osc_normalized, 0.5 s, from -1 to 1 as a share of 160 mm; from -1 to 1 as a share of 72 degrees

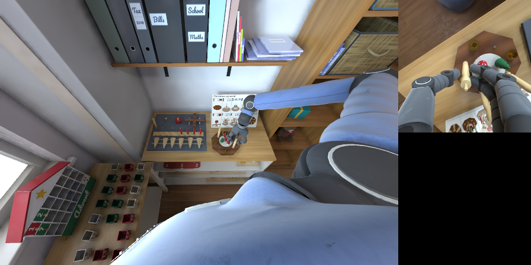R 524 -513 122, -1 1 -100, 83 55 -1, 20, tips 0 -22 177, 15 20 178, -15 21 178. Base. Head -23 53. Camera 123 -39 979, 55 -23 -80, -39 -92 0

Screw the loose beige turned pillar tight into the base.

[0.012, -0.005, -0.001, 0.004, 0.001, 0.724, 0.74, 0.000, 0.000, 0.000, 0.000, 0.000, 0.000, 0.000, 0.000, 0.000, 0.000, 0.000, 0.000, 0.000, 0.000]
